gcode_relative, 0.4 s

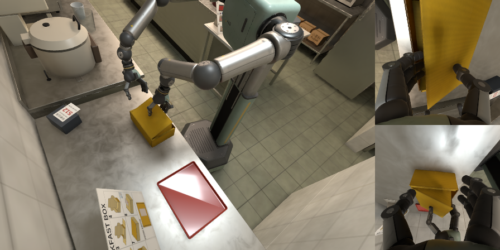R 605 -89 927, -13 45 -88, -89 -44 -9, 94, tips 0 -56 145, 23 56 146, 0 56 146, -23 52 147. L 529 63 911, 25 8 -97, 93 26 26, 60, tips 0 42 145, 23 -36 147, 0 -35 147, -23 -35 147. Base. Camera 718 723 1780, -31 -49 -81, -93 35 15

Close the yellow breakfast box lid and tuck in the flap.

T1 G91 G1 X2.6 Y-6.6 Z6.2 A0.0 B0.0 C0.0 S96.2
T2 G91 G1 X-14.0 Y-4.0 Z-12.9 A-4.4 B15.1 C-0.4 S47.7
T2 M100 (thumb) 0.0 -1.3 -0.2
T2 M100 (middle) 0.0 1.4 -0.3
T2 M100 (ring) 0.0 0.9 0.0
